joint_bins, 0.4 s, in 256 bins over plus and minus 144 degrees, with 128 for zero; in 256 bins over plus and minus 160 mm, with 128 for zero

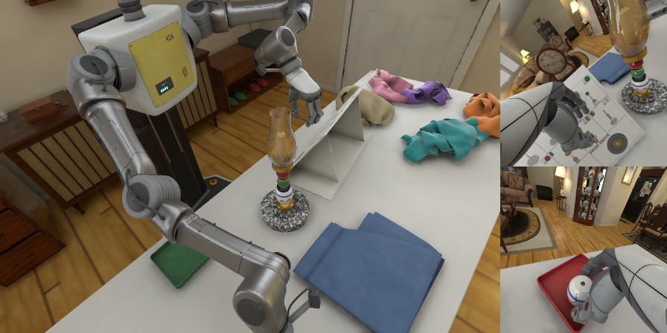R joints 51 33 -27 39 20 -51 79, 865 -495 831, 31 21 -93, 53 -85 -1, 60, tips 12 12 134, 26 88 136, 7 88 136, -11 45 62. L joints 75 56 -78 131 46 -74 81, 586 83 1004, 0 0 -100, -96 29 0, 38, tips 14 -24 134, 26 -77 135, 7 -78 135, -11 -44 71. Torso joints 724. Camera 848 -564 1492, -44 56 -70, 85 51 -12

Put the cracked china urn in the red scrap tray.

128 129 129 132 128 125 128 156 129 129 128 128 128 128 128 128 128 128 127 132 128 128 128 128 128 128 128 95 128 128 128 128 128 128 128 128 128 128 128 128 128
